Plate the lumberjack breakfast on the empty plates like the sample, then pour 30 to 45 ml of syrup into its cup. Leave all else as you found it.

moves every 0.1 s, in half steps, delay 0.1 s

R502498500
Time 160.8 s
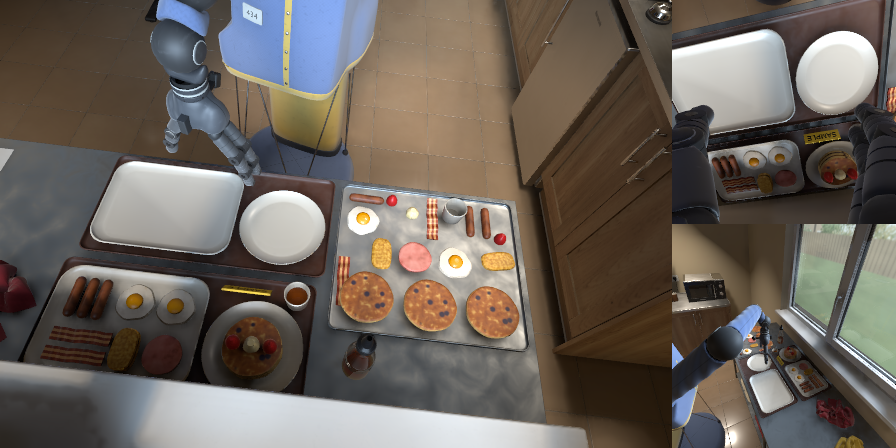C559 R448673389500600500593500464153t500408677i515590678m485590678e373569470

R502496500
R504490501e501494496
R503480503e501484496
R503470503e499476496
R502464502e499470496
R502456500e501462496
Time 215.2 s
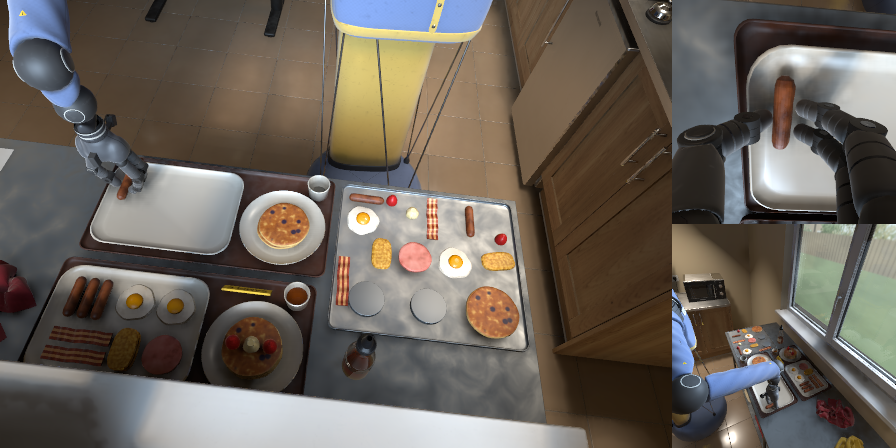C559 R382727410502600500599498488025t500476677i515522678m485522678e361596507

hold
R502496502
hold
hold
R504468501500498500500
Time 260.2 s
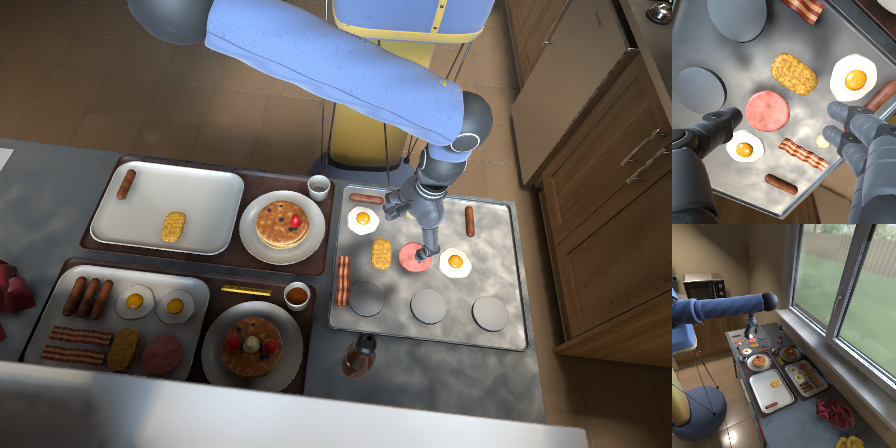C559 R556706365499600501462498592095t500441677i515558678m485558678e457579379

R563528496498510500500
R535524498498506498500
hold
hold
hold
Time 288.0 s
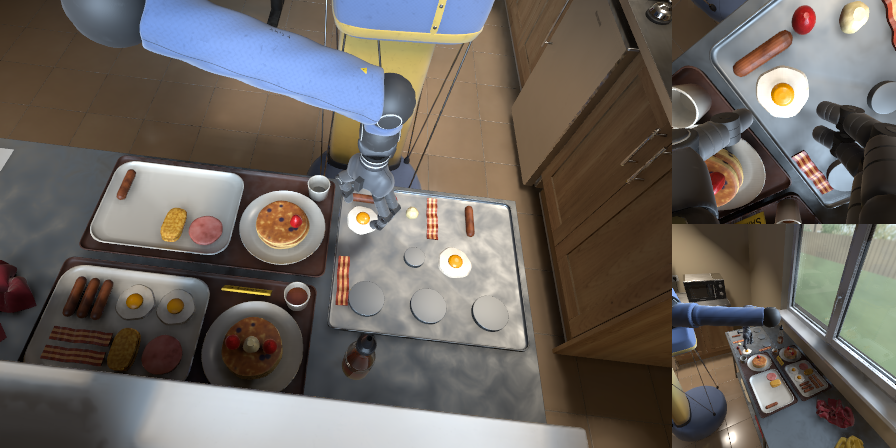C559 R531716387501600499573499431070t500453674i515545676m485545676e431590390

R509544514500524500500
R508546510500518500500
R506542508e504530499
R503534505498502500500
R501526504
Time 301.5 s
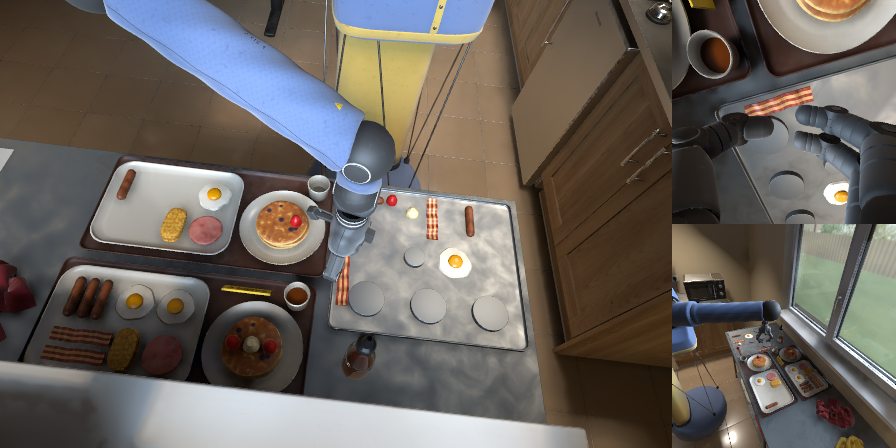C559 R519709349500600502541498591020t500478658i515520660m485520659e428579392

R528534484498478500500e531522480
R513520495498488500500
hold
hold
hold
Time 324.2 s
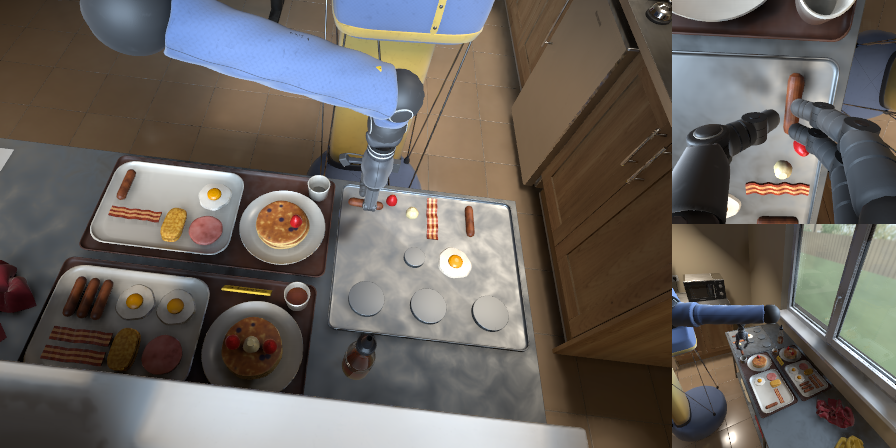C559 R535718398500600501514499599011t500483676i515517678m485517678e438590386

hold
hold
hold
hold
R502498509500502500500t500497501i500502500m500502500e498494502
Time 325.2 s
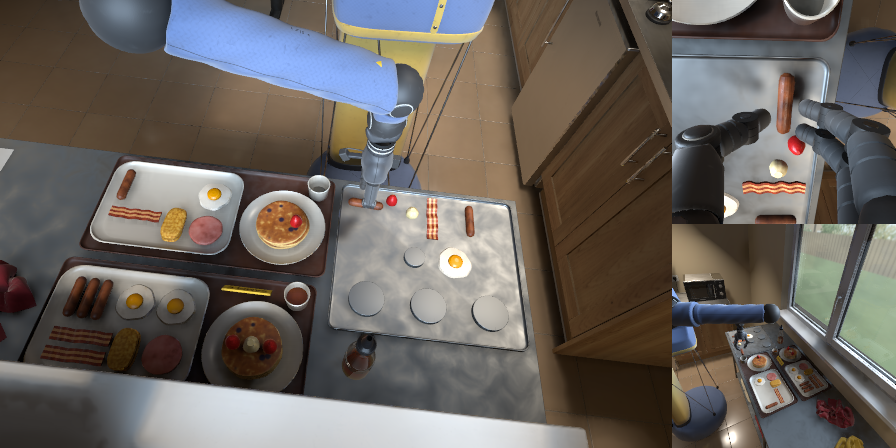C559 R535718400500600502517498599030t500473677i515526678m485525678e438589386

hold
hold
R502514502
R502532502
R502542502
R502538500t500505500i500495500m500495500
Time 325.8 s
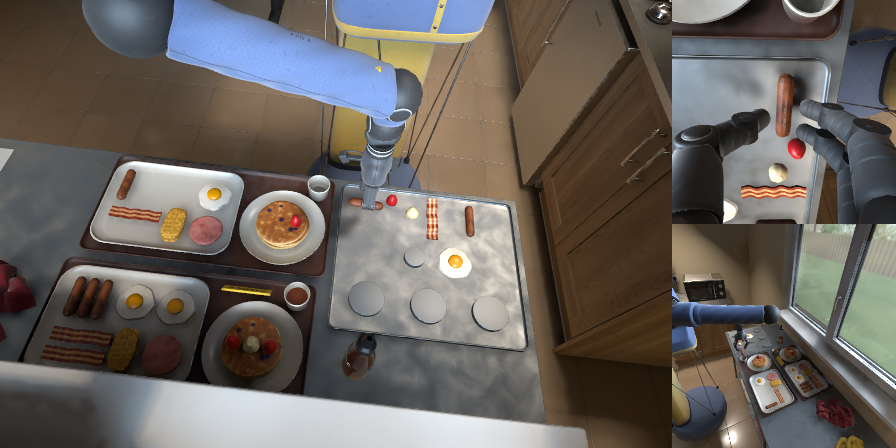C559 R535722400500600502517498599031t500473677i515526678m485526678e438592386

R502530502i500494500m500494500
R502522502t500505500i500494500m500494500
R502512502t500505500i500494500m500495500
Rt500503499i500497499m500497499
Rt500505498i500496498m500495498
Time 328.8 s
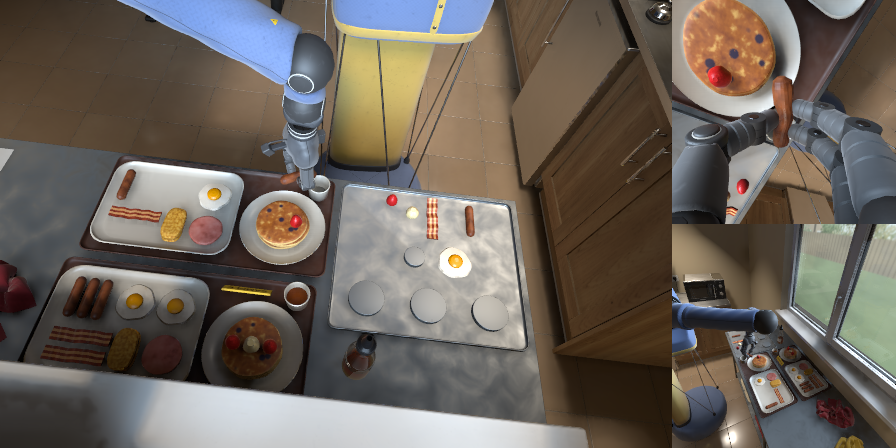C559 R489703403495599514466485593011t500483676i515516677m485515677e399575417

R393498508509462506500e459490554
R396498507508464508500m500498500e467476546
R395498509508464510500e477466538
R396498507506462510500t500502500e476474542
R396496507506462510500i500499500m500499500e468490548
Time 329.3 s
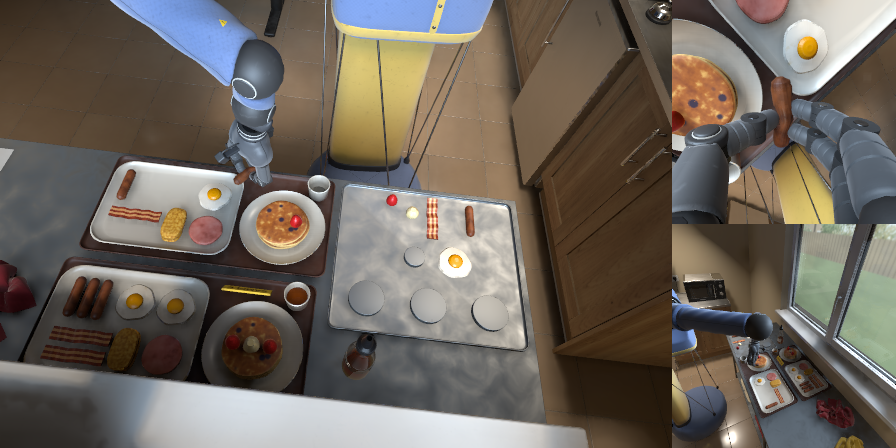C559 R460704405485597520438475575010t500483676i515516678m485515678e389571431

R393496508506462510500t500501500e470502549
R391496508506464512500e470504549
R389498509506464512500e467508556
R393498508504464511500t500501500i500499500m500499500e468506558
R391500510503464513500e467502562
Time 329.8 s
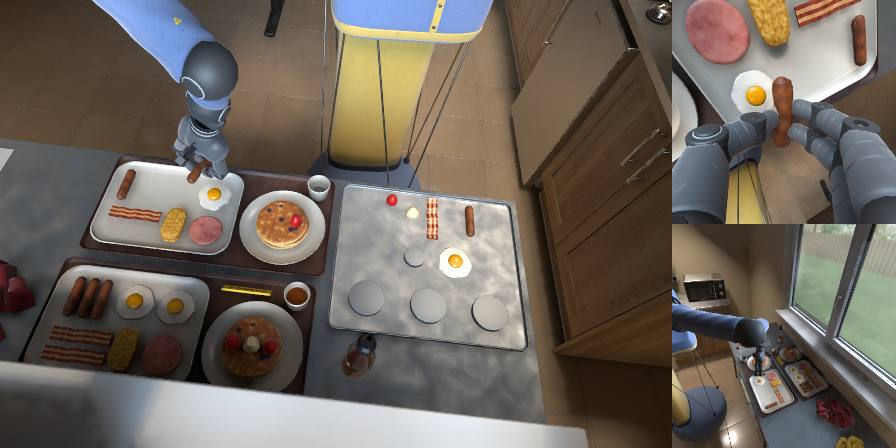C559 R431703407472594518419467549011t500482676i515516678m485515678e380570445

R391504510503466513500t500501500e472506559
R393510508502468511500e470516567
R398524507502470511500e465534574
R404538509500472510500e470546567
R433550507500476510500e480544541
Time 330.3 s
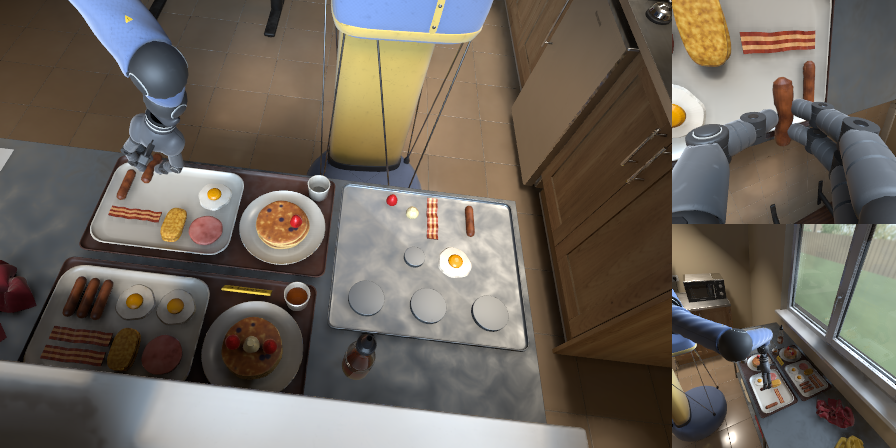C559 R403707409461591511411459522012t500482677i515516678m485516678e371573463

R462556504498482508500m500499500e490540516
R487554501499490506500e496540499
R498548500e500538492
R502540500e498536498
R502528502e497530503
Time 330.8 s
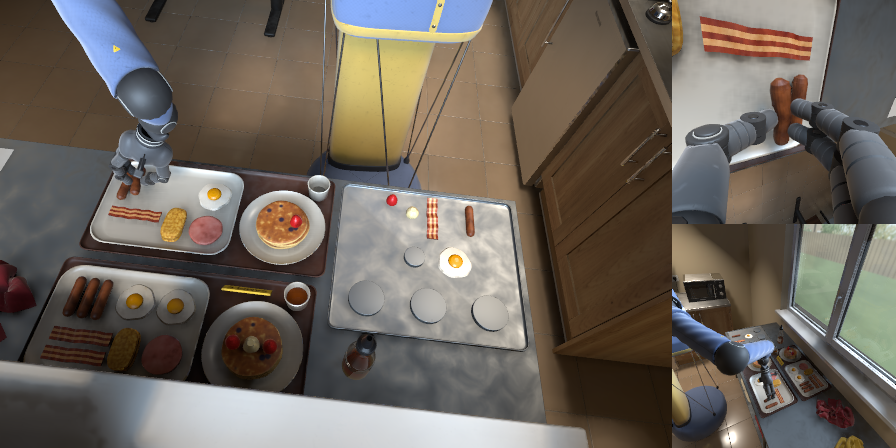C559 R392721409455589506411455510012t500482677i515516678m485516678e369583467

R502514502e497518503
Re499504506
R504498501t500499500i500501500m500501500
R504500501t500497500i500504500m500504500
Rt500495500i500506500m500506500
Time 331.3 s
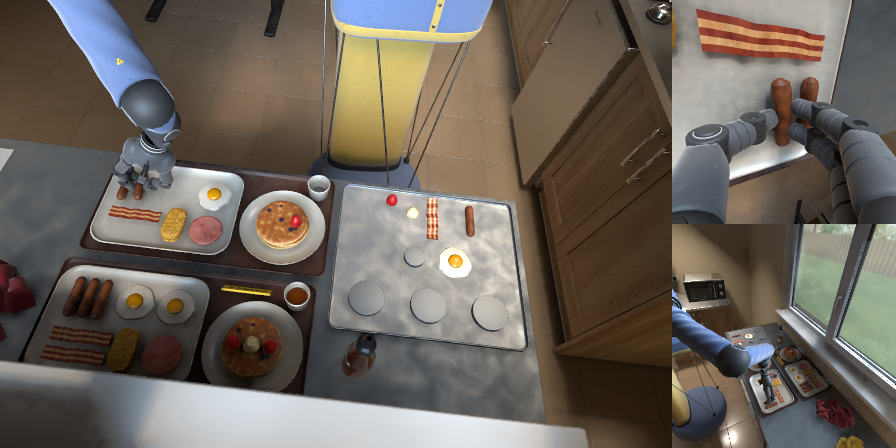C559 R392726409455589506411455511012t500482677i515517678m485516678e369587466

Rt500495500m500506500
Rt500494500
Rt500494501
Rt500494501
R504484501t500494501
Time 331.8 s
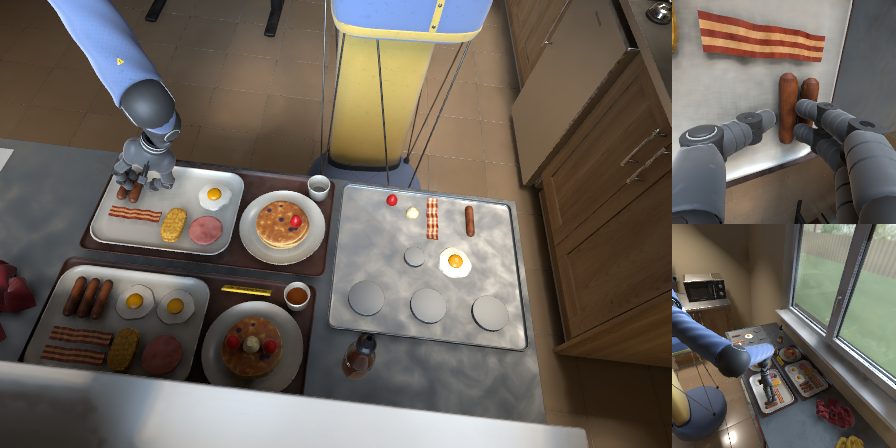C559 R392726409455589505411455511022t500479676i515522678m485523679e369587466

R508458502t500494502
R524434501498500498500t500491501i500507500m500507500
R555426502499498496500t500493500i500509500m500509500e502472502
R586436501499498494500e514456466
R605454499502500492500e524460440
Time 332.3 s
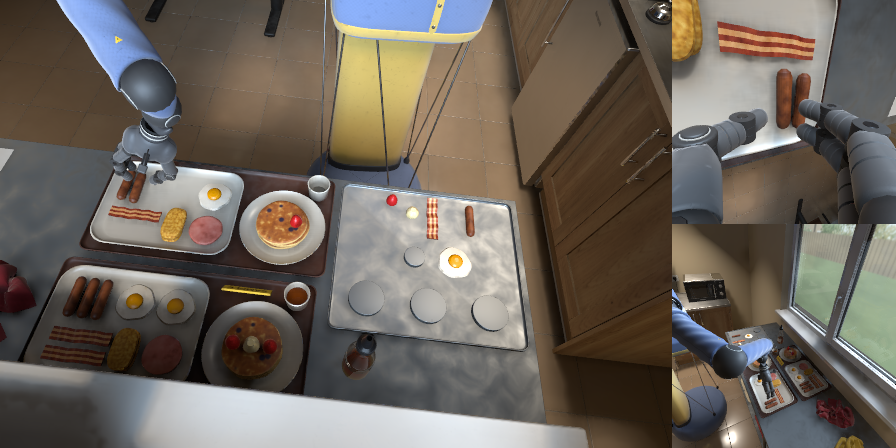C559 R398715409457590504410457510037t500468677i515527679m485528679e368583469

R613472499502500492500e529470429
R615488502500498492500e534484426
R616494502500498490500e539482421
R618496503500500490500
R619496501500500490500
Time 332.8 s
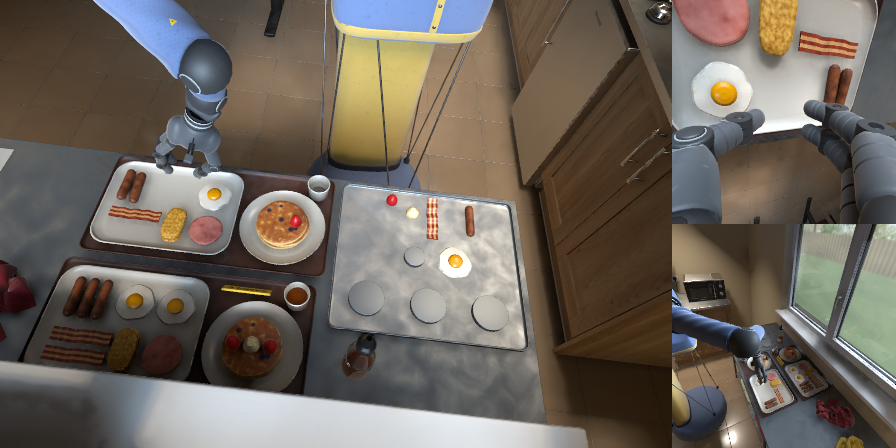C559 R426709409463593503407463509043t500467677i515531679m485532679e377575450

R619498501501498488500
R619498501501498488500e550496425
R618498503499498487500e554492426
R619498501499498487500
R619498501499498487500
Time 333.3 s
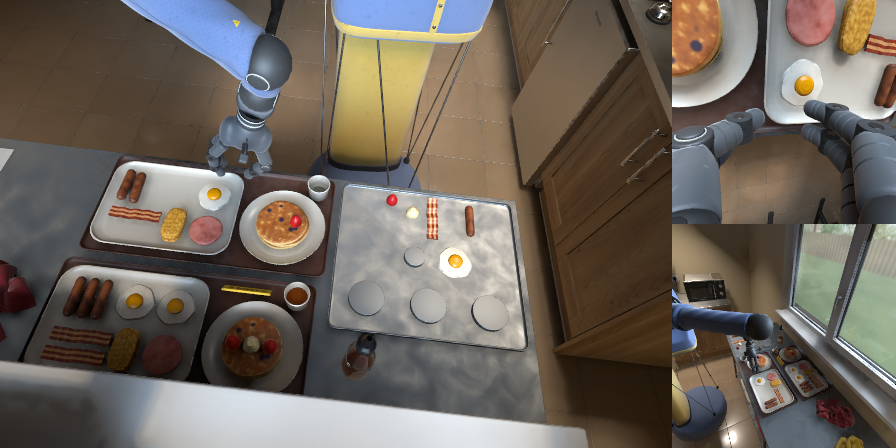C559 R456708409471596502405471508043t500467677i515531679m485532679e392572426

R616500502501498488500
R618498503501498488500e567504433
R618498503501498488500e568502436
R619498501499498487500e569508440
R619498501499500487500e568512444
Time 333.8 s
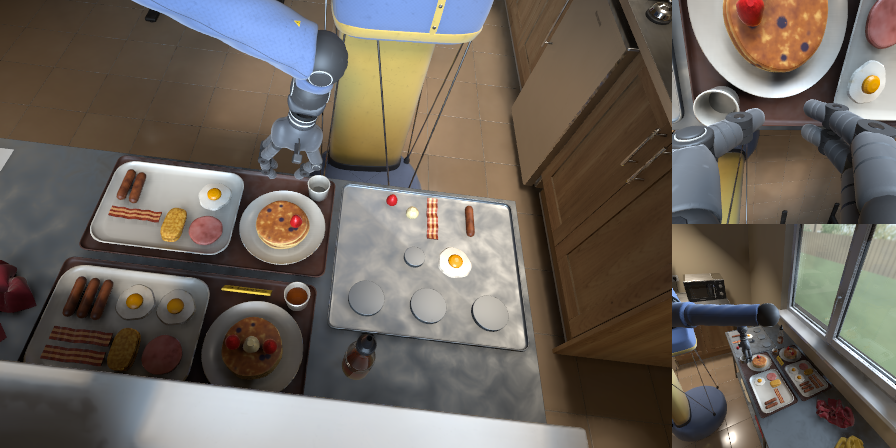C559 R487709409481598501402481506043t500467677i515531679m485532679e411573406

R618500503500500490500e573516443
R617498500500498490500e578512446
R617498500498498489500e573510451
R616498502498498489500e578514454
R618500503500498490500e580518457
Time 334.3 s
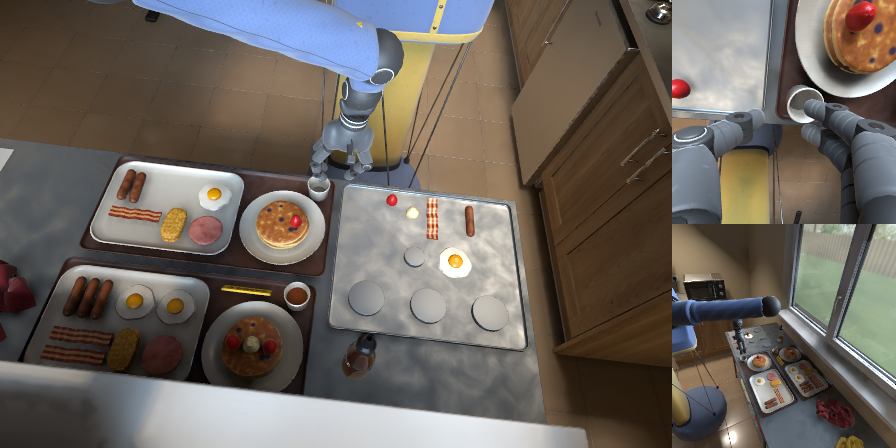C559 R517709409489599500401489505043t500467677i515531679m485532679e434574389

R615502502500498490500e578518463
R613504501500498490500
R598506502500498492500
R576510501499500494500
R551512501499500496500
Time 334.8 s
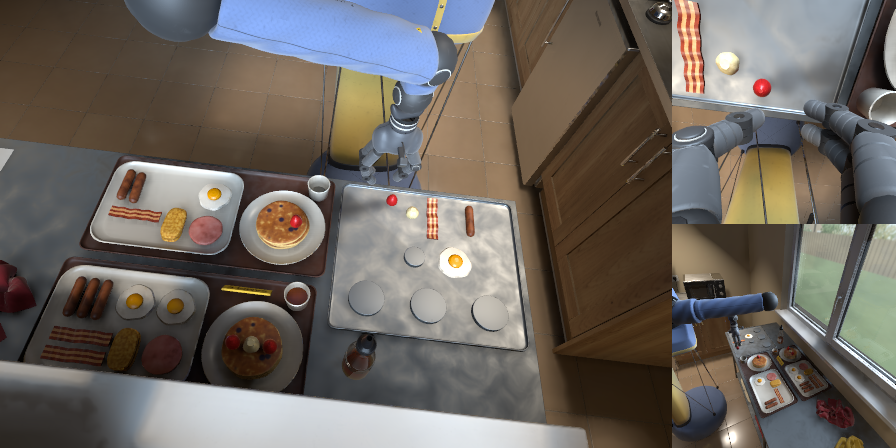C559 R547710409496600501400496503043t500467677i515531679m485532679e458579378

R524506501
hold
hold
hold
R500524490
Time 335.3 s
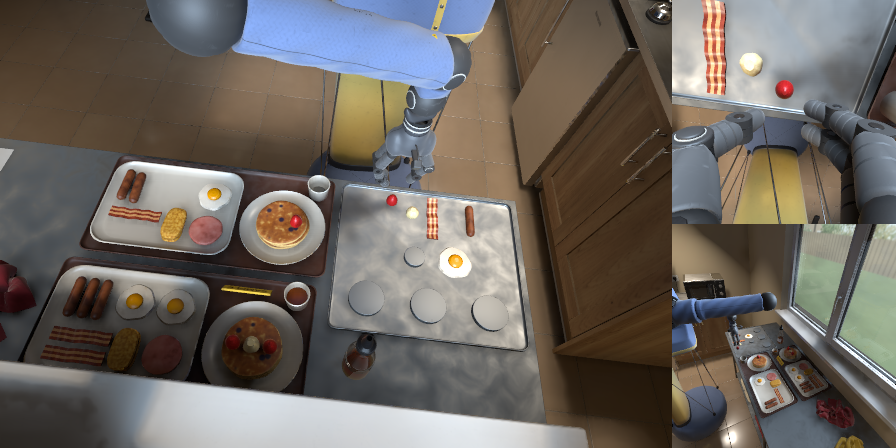C559 R553711409498600500400498503043t500467677i515531679m485532679e463582377

R501548480e492534500
R500564482
R501562488t500504500i500495500m500494500
R499554496t500512500i500487500m500487500
R502536500t500512500i500487500m500487500
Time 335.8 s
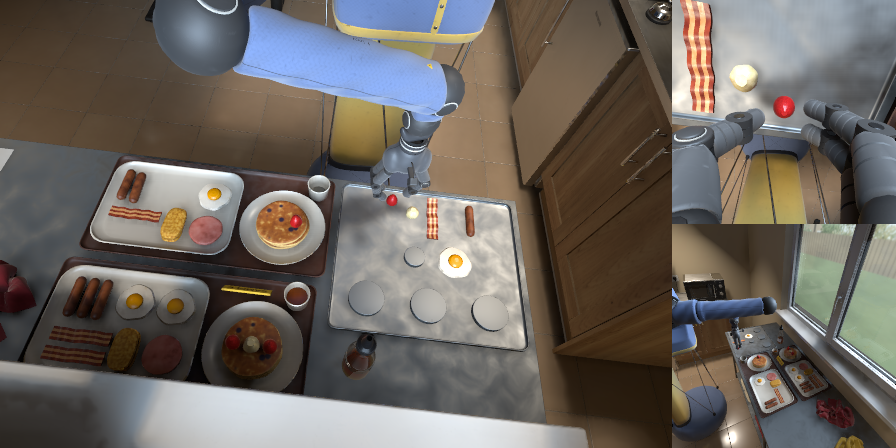C559 R553724405498600501400498503041t500467677i515530679m485531679e463590376

R502518502t500512500i500488499m500492499
R502504502t500505500m500493499
Rt500501499i500498499m500498499
Rt500504498i500496499m500496499
Rt500505498i500495498m500496499
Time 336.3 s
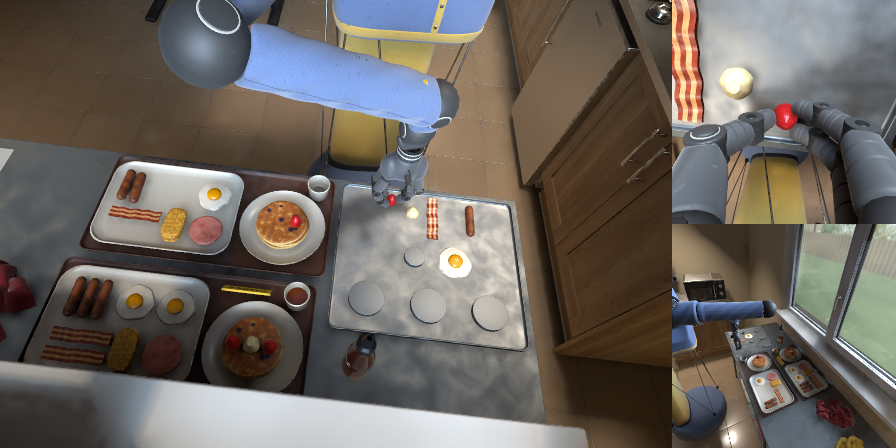C559 R553729405499600500400499503016t500479677i515518678m485517678e463595376

hold
hold
R502496500t500504499i500496499
R502484500
R502468500
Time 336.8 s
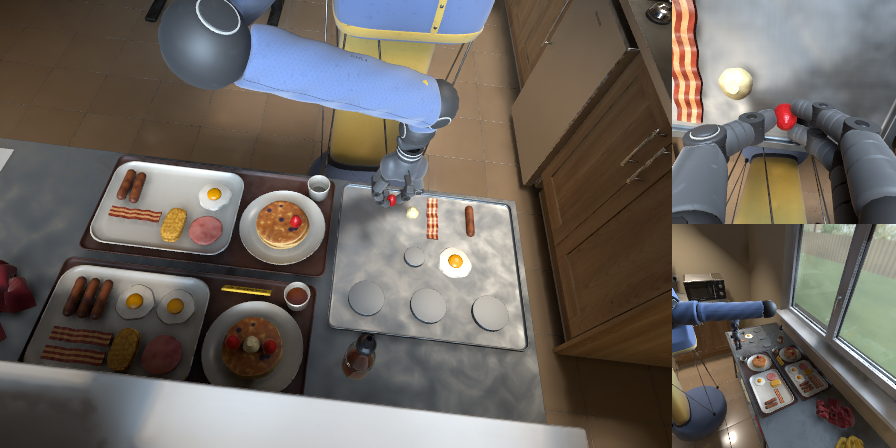C559 R553729405498600500400498503013t500481676i515517678m485515678e463595376

R502448502
R503438503
R503456503e493462503
R502482502e498482502
hold
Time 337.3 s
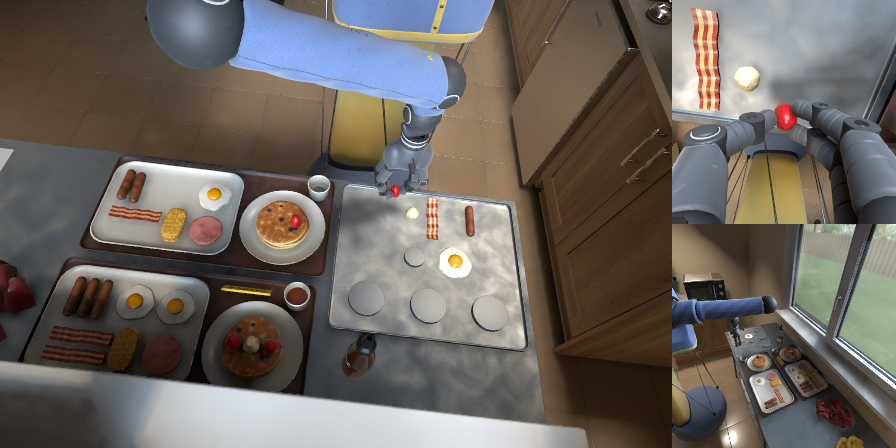C559 R553718405499600500400499503013t500481676i515517678m485515678e462586377

hold
hold
hold
R494468501
R482440496
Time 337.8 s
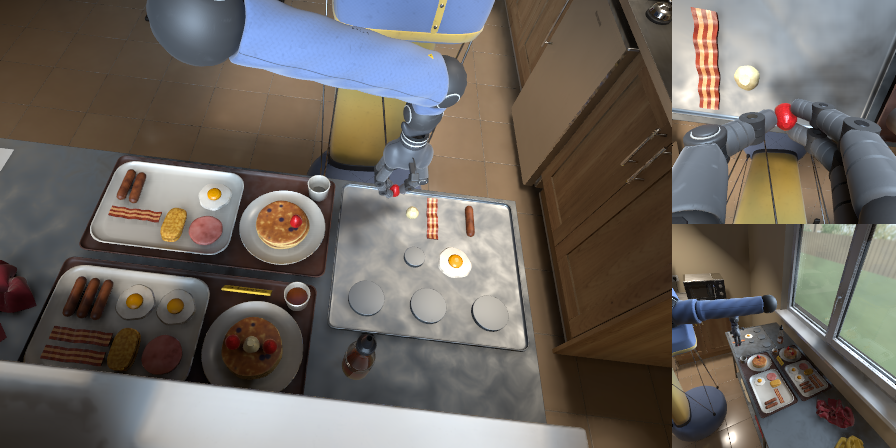C559 R553717405498600500400498503012t500481676i515517678m485515678e462585377

R456428488
R432438484
R413454478e392460551
R405468476e386470558
R401482475e387484562
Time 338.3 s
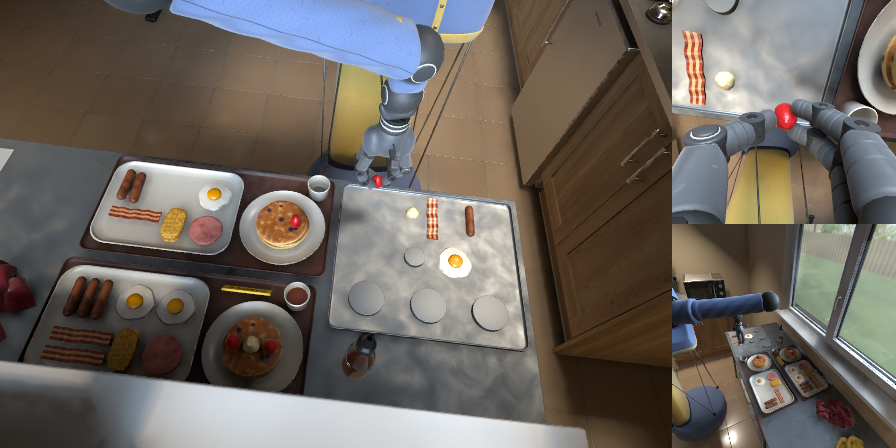C559 R536702400499600500400499503012t500481676i515517678m485515678e444573384

R401490473e391494565
R403494474e396498568
R401496475e399500573
R399498475e407504575
R401498475e411504576
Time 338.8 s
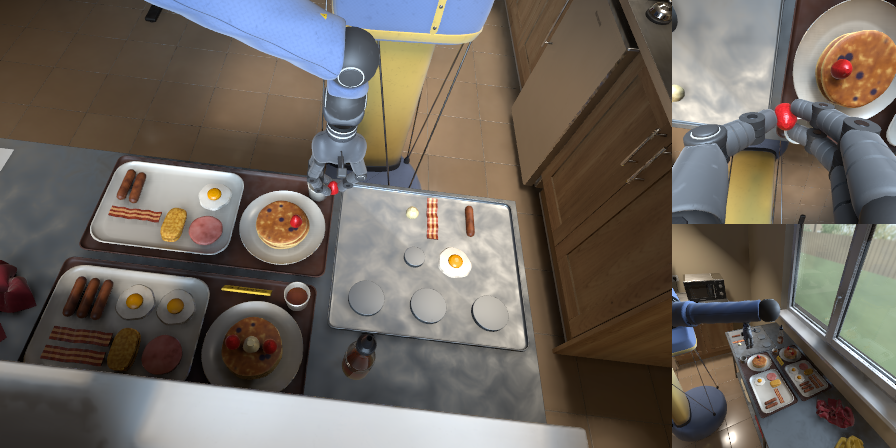C559 R509701393499600500400499503012t500481676i515517678m485515678e416571402

R401500475e417506577
R401502475e423508577
R401506475e432512575
R405510474e439514570
R424518481e455520553
